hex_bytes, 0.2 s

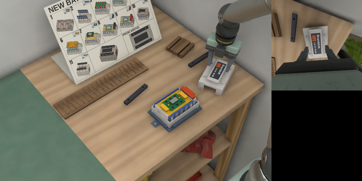R 301 988 988, 0 100 0, 88 0 -47, 58. Base. Camera 1065, 0 75 66, 100 0 0

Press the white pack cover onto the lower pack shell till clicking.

7F68078C080080080078B800800800
